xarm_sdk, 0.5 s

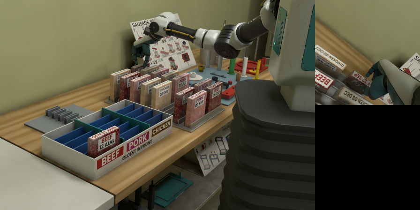R 488 -663 132, 0 0 -100, 87 -49 0, 16, tips 15 25 124, 15 69 125, 6 43 74, -10 40 66, -21 39 60. Base. Camera 294 992 638, 6 -92 -39, -99 -9 6
arm.set_servo_cartesian([488.3, -663.3, 132.3, 179.9, 0.0, 60.6])
arm.set_gripper_position(141)
arm.move_thumb(15.1, 25.2, 124.4)
arm.move_index(14.9, 69.1, 125.4)
arm.move_middle(6.1, 43.1, 74.0)
arm.move_ring(-9.7, 40.3, 65.9)
arm.move_little(-21.0, 39.2, 59.5)
base.move(0.0, 0.0, 0.0)

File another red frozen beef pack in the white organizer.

arm.set_servo_cartesian([487.7, -667.2, 114.2, 180.3, 0.1, 60.1])
arm.set_gripper_position(68)
arm.move_thumb(15.2, 29.4, 124.4)
arm.move_index(16.0, 61.3, 125.5)
arm.move_middle(6.0, 43.3, 74.4)
arm.move_ring(-9.7, 40.3, 65.5)
arm.move_little(-20.7, 39.3, 59.6)
base.move(-0.1, 0.1, 0.0)
